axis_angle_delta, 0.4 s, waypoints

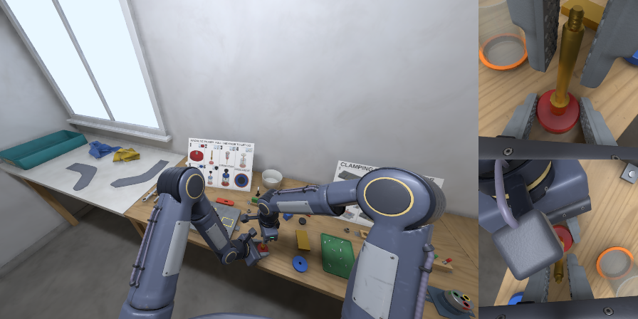R 411 -73 105, 0 0 -100, 97 23 0, 19. L 411 -73 17, 38 -67 -64, -87 -49 0, 48. Base. Camera 61 6 748, 81 6 -58, 7 -100 0

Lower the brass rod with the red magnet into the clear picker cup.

right position: 0.0 0.0 0.0; rotation: 0.00 0.00 1.00 25.2; gripper: 0.2
left position: 0.0 -0.1 0.0; rotation: -0.93 -0.34 0.12 0.1; gripper: 3.8
base: 0.0 0.0 0.0
